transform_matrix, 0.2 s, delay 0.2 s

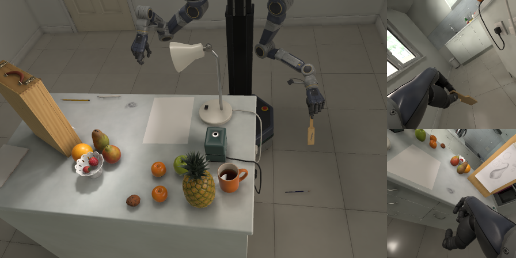R 316 -469 1010, 0 0 -100, 97 -26 0, 27, tips 16 18 107, 16 76 108, 6 43 74, -10 40 66, -21 39 60. L 440 394 745, 45 8 -89, -88 -16 -46, 0, tips 16 -37 125, 17 -52 126, 6 -45 62, -10 -43 56, -22 -42 51. Camera 1545 95 1955, -62 -19 -76, -15 98 -13
right matrix: 0.257 0.966 0.001 0.316 0.966 -0.257 -0.001 -0.469 -0.001 0.001 -1.000 1.010; gripper: 0.027; thumb: 0.016 0.018 0.107; index: 0.016 0.076 0.108; middle: 0.006 0.043 0.074; ring: -0.010 0.040 0.066; little: -0.021 0.039 0.060
left matrix: 0.179 -0.876 0.449 0.440 -0.984 -0.160 0.082 0.394 0.000 -0.456 -0.890 0.745; gripper: 0.000; thumb: 0.016 -0.037 0.125; index: 0.017 -0.052 0.126; middle: 0.006 -0.045 0.062; ring: -0.010 -0.043 0.056; little: -0.022 -0.042 0.051

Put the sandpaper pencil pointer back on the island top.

right matrix: 0.258 0.966 0.001 0.316 0.966 -0.258 -0.001 -0.470 -0.001 0.001 -1.000 1.010; index: 0.016 0.075 0.108
left matrix: 0.094 -0.823 0.560 0.441 -0.996 -0.074 0.058 0.379 -0.007 -0.563 -0.827 0.800; thumb: 0.018 -0.050 0.120; index: 0.019 -0.040 0.121; ring: -0.010 -0.044 0.055
